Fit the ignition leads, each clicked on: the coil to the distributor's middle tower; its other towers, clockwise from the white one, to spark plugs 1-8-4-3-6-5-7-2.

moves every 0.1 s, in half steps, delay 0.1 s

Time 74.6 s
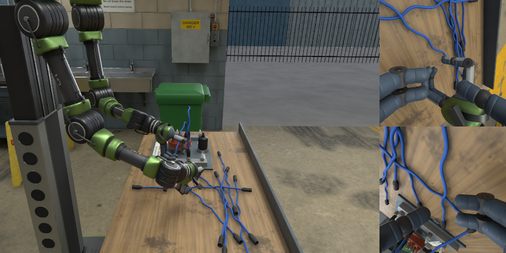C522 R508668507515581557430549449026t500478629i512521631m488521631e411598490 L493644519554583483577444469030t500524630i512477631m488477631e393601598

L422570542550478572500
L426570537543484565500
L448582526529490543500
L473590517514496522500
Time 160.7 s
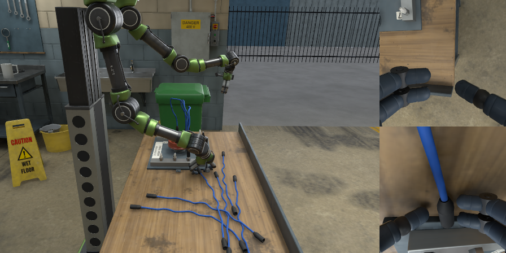C522 R518691571481590539404492473030t500476629i512523630m488523631e434601548 L560625714480596479508523597026t500522629i512479630m488479630e487570682

Rt500504501
Ri500495500m500494499
Rt500505500i500495500m500494499
Rt500505500i500495500
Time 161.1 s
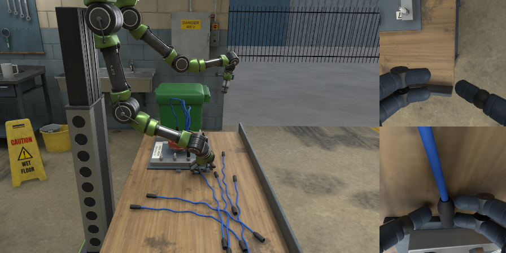C522 R518691571481590539404492473023t500480629i512520630m488518631e434601548 L560625715480596479508523597026t500522629i512479630m488479630e487570682

Rt500505500m500501500
Rt500505500i500496501m500502500
Rt500505500i500496501
Rt500499500i500499501
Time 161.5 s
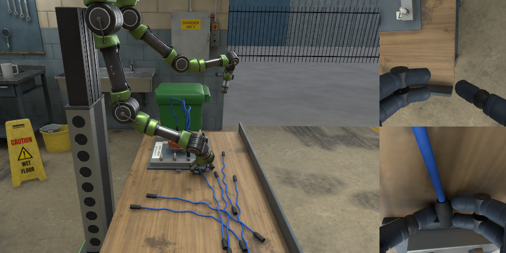C522 R518691571481590539404492473015t500485629i512517630m488517630e434601548 L560625714480596479508523597026t500522629i512479630m488479630e487570682

Rt500507495i500495498m500493497
Rt500515488i500488494m500486493
Rt500521483i500483491m500481490
Rt500519485
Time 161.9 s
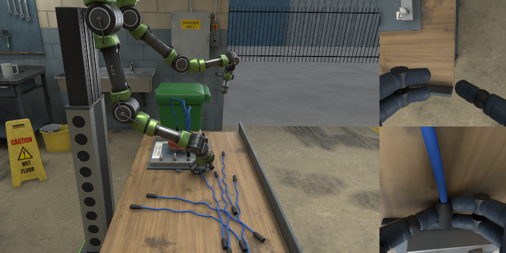C522 R518691571481590539404491473011t500489626i512517629m488516630e434601548 L560625715480596479508523597026t500522629i512479630m488479630e487570682

Rt500517489i500482491
Rt500515491m500482489
hold
R497498499t500515491i500481490
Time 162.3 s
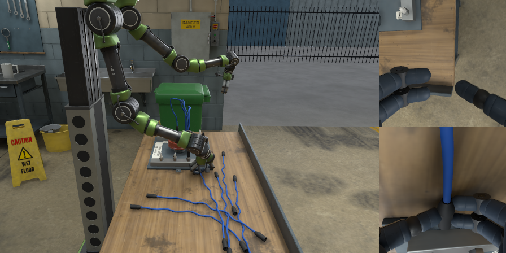C522 R518691571481590539404491473009t500490625i512517629m488515630e434601548 L560625715480596479508523597026t500522629i512479630m488479630e487570682

R499484498
R497466499502498499500
R495440496500498496500t500512494i500483491m500485490
R486426492499496487500t500509497i500486492m500487492
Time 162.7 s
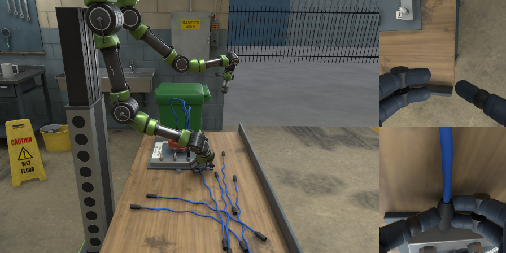C522 R518688571481590539404492472009t500490625i512517630m488515630e433601548 L560625714480596479508523597026t500522629i512479630m488479630e487570682

R463444478496492467500
R442472463489488445500t500511495i500485491m500486491
R431494454479490433500t500514492i500484490m500485490
R434496451469496428500t500516490i500482489m500483489
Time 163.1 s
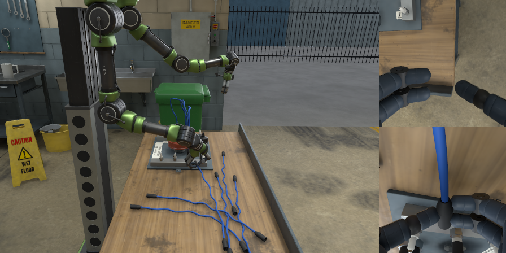C522 R513680567499594535406511467010t500489627i512516630m488515630e418602549 L560625714480596479508523597026t500522629i512479630m488479630e487570682

R448490462461502430500t500517489i500482488m500482488
R460484473452504435500
R469484489447506446500t500516490
R470490497445506457500
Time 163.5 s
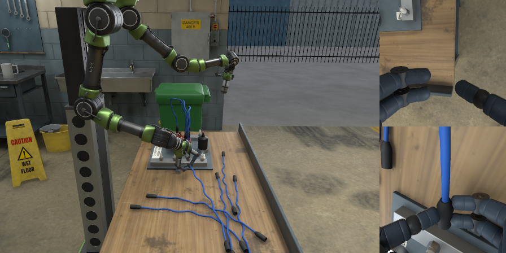C522 R505678561537592513417539461010t500489626i512516630m488515630e393598551 L559625715480596479508523597026t500522629i512479630m488479630e487570682

R467498507446506470500
R460504508448504481500
R451504509448502492500
R445500506450500499500t500514492m500483488
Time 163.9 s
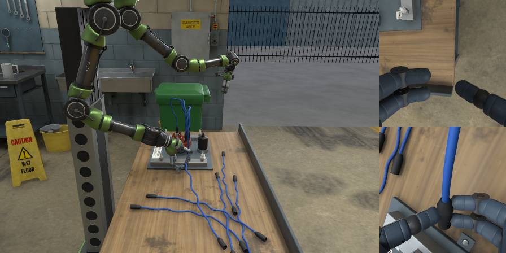C522 R500677561553583484423540450010t500489627i512516630m488515630e385595539 L560625714480596479508523597026t500522629i512479630m488479630e487570682

R436490507451500505500t500511495i500485490m500485490
R435476513454498505500t500509496i500486491m500487491
R437450528463494504500t500510495i500485490m500486490
R439430545469490503500t500513493i500484489m500484489
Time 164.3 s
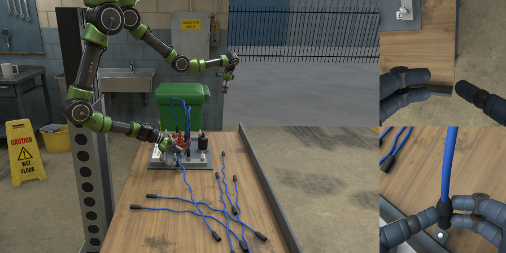C522 R490674563552576461423523441010t500488627i512516630m488515630e390594525 L560625714480596479508523597026t500522629i512479630m488479630e487570682

R445416570478488502500t500515491i500482488m500483488
R451414592483486499500t500516490m500482487
R468424622486486492500
R483438643485488483500
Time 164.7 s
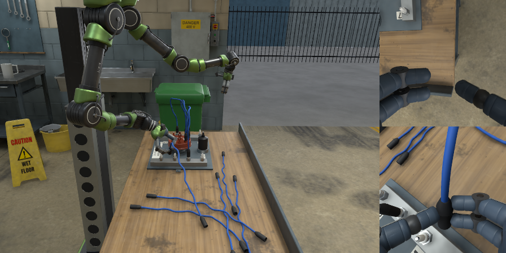C522 R481661575555570456428514432010t500489627i512516629m488515630e402593514 L560625714480596479508523597026t500522629i512479630m488479630e487570682

R498446659483490480500
R506450661478492481500
R511444661473494484500t500512494i500484489m500484489
R513440657470494486500t500509497i500486491m500486491
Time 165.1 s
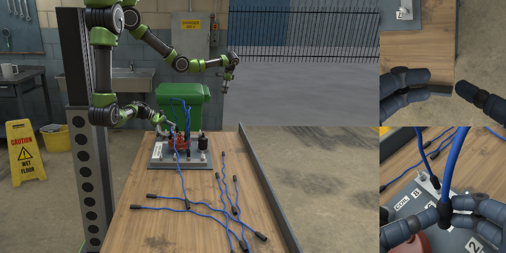C522 R481651601565559452434514426010t500489627i512516629m488515630e416600529 L560625714480596479508523597026t500522629i512479630m488479630e487570682

R518434654466496491500
R523442639467496492500
R536484588475498494500
R542536530486498497500t500512494m500487491
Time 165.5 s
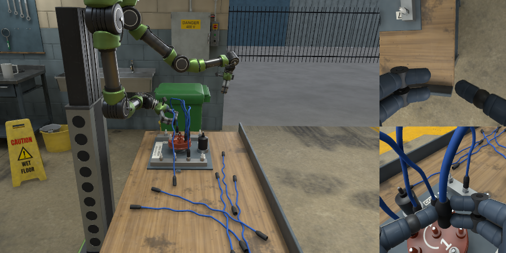C522 R484641627570544443436503423011t500487629i512515629m488515630e421602558 L560625715480596479508523597026t500522629i512479630m488479630e487570682

R538564488494500499500t500513492m500486490
R524560478t500516490i500486491m500485489
R511538484t500518488i500484490m500483488
Rt500514491i500487492m500485490
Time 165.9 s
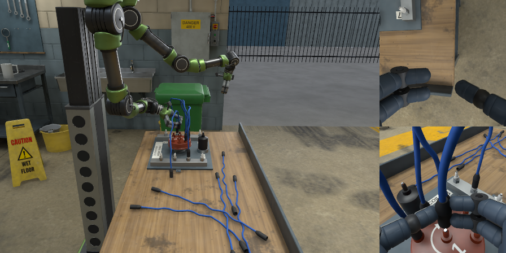C522 R491650627570540441436500423011t500487629i512515628m488515630e423601566 L560625714480596479508523597026t500522629i512479630m488479630e487570682

Rt500512493i500488493m500487491
hold
hold
hold
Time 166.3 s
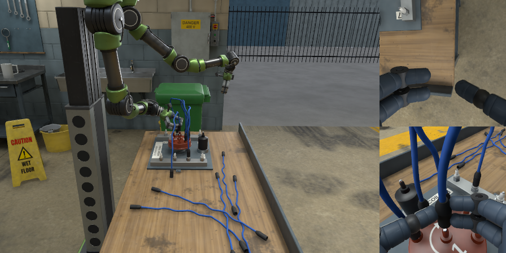C522 R491651627570541442436500423011t500487629i512515628m488515630e423601566 L560625715480596479508523597026t500522629i512479630m488479630e487570682

hold
hold
R499508498498500501500
R500516500498500504500
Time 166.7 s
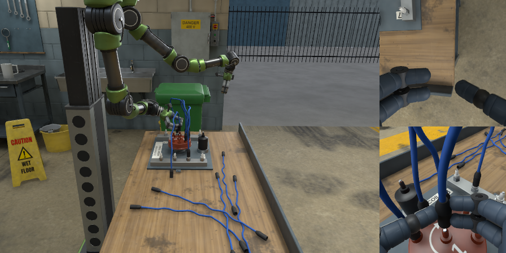C522 R491651627570541442436500423011t500487629i512515628m488515630e423601566 L560625714480596479508523597026t500522629i512479630m488479630e487570682

R500522500496500505500
R500522500
R499520498
R499518498
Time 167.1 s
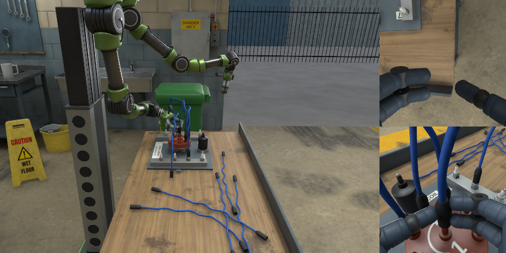C522 R491655627569541441436497423011t500487629i512515628m488515630e424600568 L560625715480596479508523597026t500522629i512479630m488479630e487570682

R496518498
R496516498
R497512499
R499504498
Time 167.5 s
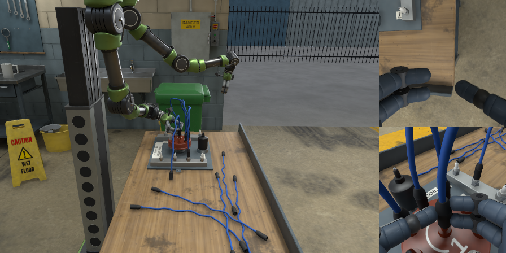C522 R491658627569541441436497423011t500487629i512515628m488515630e424600569 L560625715480596479508523597026t500522629i512479630m488479630e487570682

hold
hold
hold
hold
